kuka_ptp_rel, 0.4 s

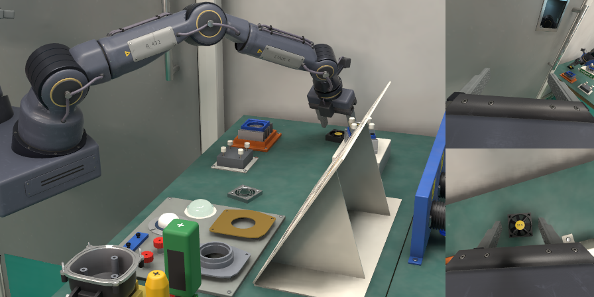R joints 18 70 -33 35 40 48 126, 717 -473 841, 48 7 -87, 15 -99 0, 69. L joints 45 -34 -36 150 60 71 49, 253 287 1118, 94 -29 -19, -27 -96 9, 110. Torso joints 529. Base. Camera -811 -1453 1532, 68 62 -39, 66 -75 -2

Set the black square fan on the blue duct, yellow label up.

R: PTP_REL {A1 0.85, A2 2.04, A3 0.39, A4 -1.62, A5 0.17, A6 -0.68, A7 -0.03}
